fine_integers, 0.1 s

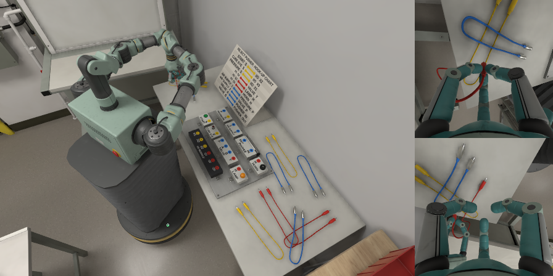R 523 127 133, 0 0 -100, -73 69 0, 29, tips 0 -22 133, 20 11 132, -20 12 132. L 643 196 75, -1 -37 -93, -3 -93 37, 6, tips 0 11 145, 10 -6 145, -9 -6 144. Base. Camera -249 -639 1044, 47 32 -82, 57 -82 0
52316,12728,13330,-12410,28854,-21,2901,0,-2235,13278,1952,1102,13248,-1958,1159,13244,64278,19557,7457,27596,-485,-79,590,0,1102,14477,997,-566,14480,-873,-559,14420,0,0,0

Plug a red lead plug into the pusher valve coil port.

52312,12731,13330,-12386,28858,-19,2868,0,-2254,13220,1955,1079,13252,-1994,1148,13280,64262,19578,7442,27591,-491,-85,2106,100,-1201,12976,-1979,1056,11984,1807,1161,12117,-2,13,5
